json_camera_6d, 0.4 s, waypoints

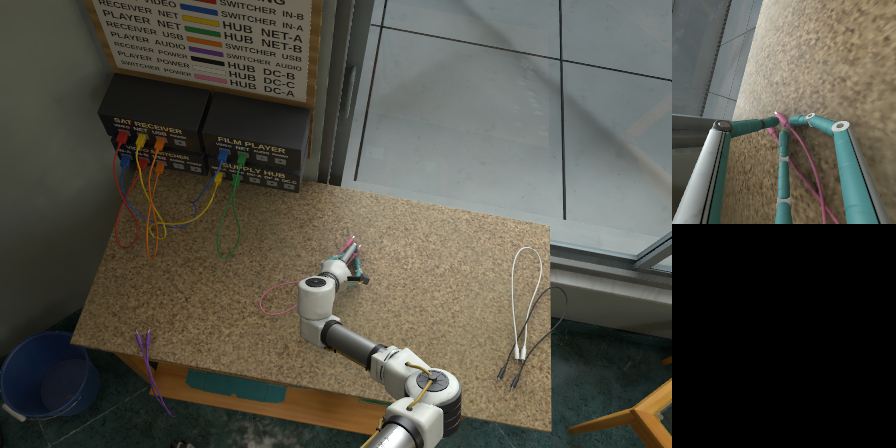R 45 86 1525, 32 -27 91, -40 83 38, 17, tips 0 -15 199, 13 8 200, -13 7 199. Base. Camera 1419, 8 -44 -89
{"arm": {"position": [0.045, 0.086, 1.525], "rotation": [0.861, 0.484, -0.157, -0.399, 0.833, 0.382], "gripper": 0.017, "thumb": [0.000, -0.015, 0.199], "index": [0.013, 0.008, 0.200], "middle": [-0.013, 0.007, 0.199]}, "base": [0.000, 0.000, 0.000]}

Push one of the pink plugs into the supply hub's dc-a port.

{"arm": {"position": [0.046, 0.088, 1.534], "rotation": [0.860, 0.485, -0.158, -0.400, 0.833, 0.383], "gripper": 0.017, "thumb": [0.000, -0.015, 0.199], "index": [0.013, 0.008, 0.199], "middle": [-0.013, 0.007, 0.200]}, "base": [0.000, 0.000, 0.000]}
